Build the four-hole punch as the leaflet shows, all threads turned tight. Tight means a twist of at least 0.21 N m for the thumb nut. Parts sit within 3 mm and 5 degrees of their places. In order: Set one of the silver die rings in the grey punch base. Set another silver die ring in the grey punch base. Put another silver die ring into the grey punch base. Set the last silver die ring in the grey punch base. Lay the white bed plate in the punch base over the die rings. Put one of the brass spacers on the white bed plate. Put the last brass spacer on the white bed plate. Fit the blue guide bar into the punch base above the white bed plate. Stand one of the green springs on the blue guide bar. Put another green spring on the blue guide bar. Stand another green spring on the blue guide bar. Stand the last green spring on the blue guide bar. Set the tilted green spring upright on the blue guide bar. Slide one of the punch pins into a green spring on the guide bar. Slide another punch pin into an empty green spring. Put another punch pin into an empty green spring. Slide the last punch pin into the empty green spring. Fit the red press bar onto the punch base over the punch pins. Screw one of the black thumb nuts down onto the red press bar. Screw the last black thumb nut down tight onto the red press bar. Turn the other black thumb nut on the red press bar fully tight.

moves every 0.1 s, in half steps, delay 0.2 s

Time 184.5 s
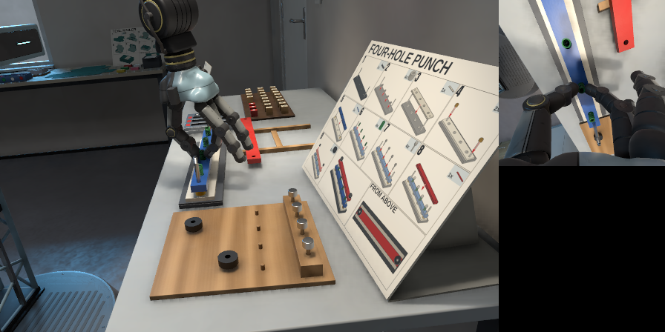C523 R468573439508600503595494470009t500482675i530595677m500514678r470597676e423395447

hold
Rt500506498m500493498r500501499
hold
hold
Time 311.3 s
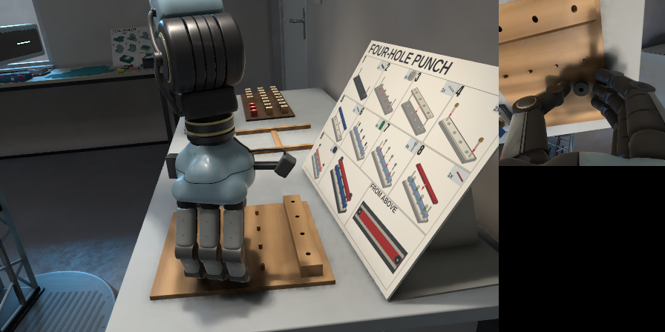C523 R485584359500600500480500402040t500467676i530531678m500530678r470530677e446435434

Rt500511500i500490500m500489500r500490500
Rt500502499i500501500m500500501r500501500
Rt500506499i500499500m500499500r500499500
Rt500509497i500498499m500497499r500498499
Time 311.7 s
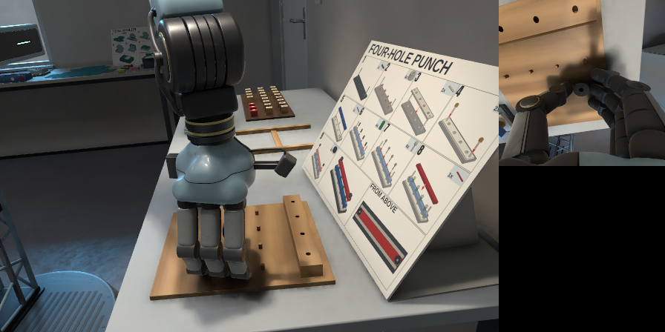C523 R485584359500600501480501402027t500473676i530523678m500523678r470523678e446435434

Rr500496499
Rt500509497i500496499m500496499r500496499
Rm500495499
Rt500507498
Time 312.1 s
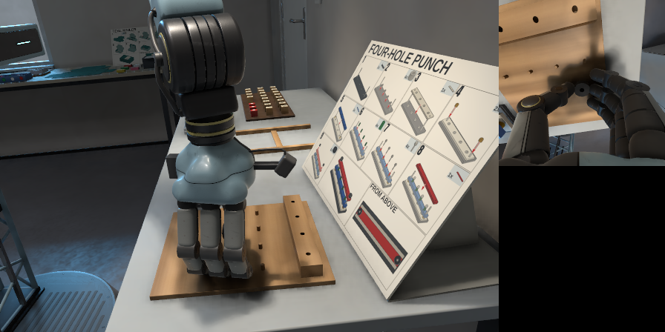C523 R485584359500600501480501402025t500475675i530522677m500523678r470521677e446435434

hold
hold
R498498501
R498492501
R499486498i500499500m500493498r500499500
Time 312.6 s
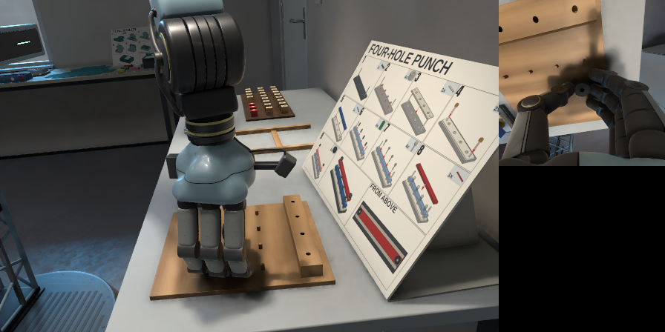C523 R485584359500600500480500402024t500476675i530520677m500523678r470520676e446435434

R499482498m500491497
R500476500
R501472502i500499500r500499500
R500476500
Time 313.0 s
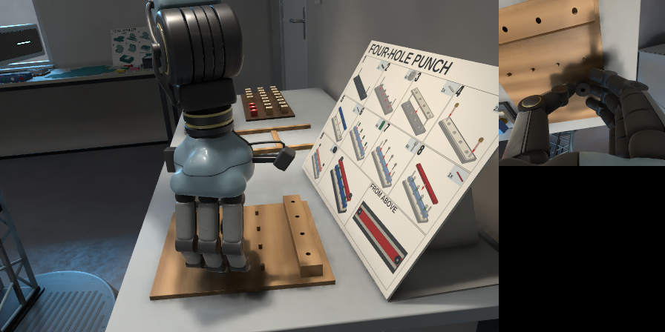C523 R485580359500600500480500402025t500477675i530519677m500524678r470519676e445432435

R500484500
hold
hold
hold
